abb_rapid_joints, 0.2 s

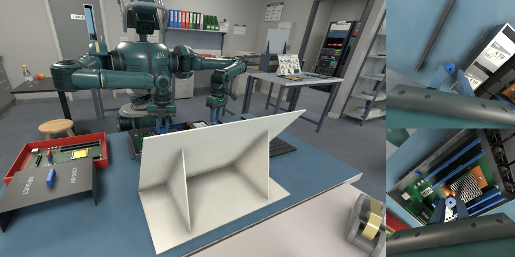R joints 90 20 -93 104 -91 87 -75, 396 -18 61, 0 0 -100, 35 94 0, 24. L joints 91 68 -97 126 -92 86 78, 355 265 57, -1 0 -100, 34 -94 0, 33. Torso joints 394. Base. Camera 1068 -214 419, -80 40 -44, 43 90 5
T_ROB_R: MoveAbsJ [89.6,19.6,-93.2,104.3,-91.1,86.9,-74.7], vmax, fine, tool0;
T_ROB_R: g_MoveTo 23.9;
T_ROB_L: MoveAbsJ [91.4,68.2,-96.7,126.4,-92.0,85.6,78.1], vmax, fine, tool0;
T_ROB_L: g_MoveTo 32.6;
Set_torso [393.9];
Set_base [0.0,0.0,0.0];

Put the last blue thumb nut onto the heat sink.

T_ROB_R: MoveAbsJ [89.2,19.7,-92.8,104.3,-91.4,87.3,-46.2], vmax, fine, tool0;
T_ROB_R: g_MoveTo 17.9;
Set_base [-0.1,0.2,0.0];
